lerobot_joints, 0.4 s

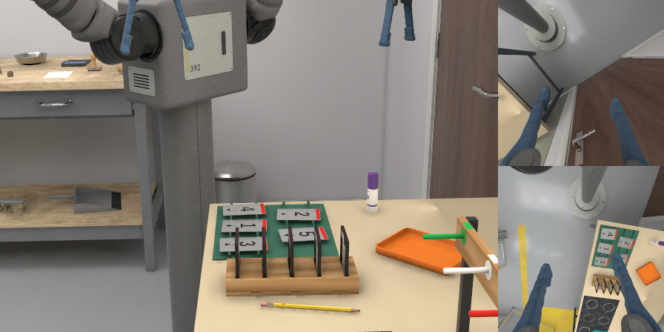R joints 13 128 22 129 -74 110 -145, 275 -312 405, 0 0 -100, 47 88 0, 124. L joints 141 -8 110 108 19 83 75, 351 531 328, 0 0 -100, 0 100 0, 124. Camera 1453 -1285 627, -65 69 -31, 73 68 -2
{"right_j1.pos": 13.0, "right_j2.pos": 128.2, "right_j3.pos": 21.7, "right_j4.pos": 129.1, "right_j5.pos": -74.3, "right_j6.pos": 109.6, "right_j7.pos": -145.0, "right_grip.pos": 100, "left_j1.pos": 140.7, "left_j2.pos": -8.3, "left_j3.pos": 110.2, "left_j4.pos": 107.7, "left_j5.pos": 18.5, "left_j6.pos": 83.0, "left_j7.pos": 75.0, "left_grip.pos": 100}

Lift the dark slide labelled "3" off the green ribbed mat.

{"right_j1.pos": 14.6, "right_j2.pos": 126.1, "right_j3.pos": 18.4, "right_j4.pos": 130.8, "right_j5.pos": -76.5, "right_j6.pos": 109.0, "right_j7.pos": -142.1, "right_grip.pos": 68, "left_j1.pos": 140.7, "left_j2.pos": -8.3, "left_j3.pos": 110.2, "left_j4.pos": 107.7, "left_j5.pos": 18.5, "left_j6.pos": 83.0, "left_j7.pos": 75.0, "left_grip.pos": 100}
